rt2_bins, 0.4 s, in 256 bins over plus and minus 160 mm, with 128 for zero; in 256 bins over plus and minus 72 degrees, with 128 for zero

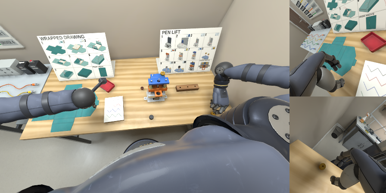R 192 -494 82, -6 2 -100, -96 26 6, 36, tips 15 21 124, 23 72 126, 6 72 126, -10 40 66, -21 40 59. L 440 159 132, 0 0 -100, -80 -60 0, 30, tips 15 -24 124, 24 -70 125, 6 -69 125, -10 -40 67, -21 -39 60. Base. Head -21 61. Camera 112 -24 642, 46 -18 -87, -36 -93 0

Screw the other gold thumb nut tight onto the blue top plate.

0 110 112 108 128 129 142 161 128 128 128 128 128 128 128 128 128 128 128 128 128 128 128 128 128 128 128 128 128 174 128 128 128 128 128 128 128 128 128 128 128 128 128 128 128 128 128 128 128 128
